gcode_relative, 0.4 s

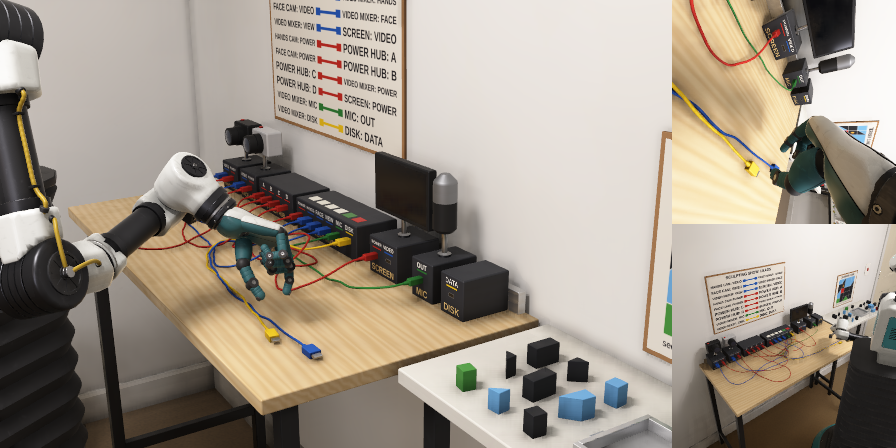R 264 -439 74, -33 -45 -83, 79 -61 2, 16, tips 15 25 124, 15 69 126, 6 44 74, -10 40 66, -21 39 59. Base. Camera -801 -1184 600, 82 48 -31, 50 -87 -3

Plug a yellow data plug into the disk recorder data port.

G91 G1 X-6.8 Y-3.4 Z-15.6 A0.1 B0.1 C-0.5 S15.7
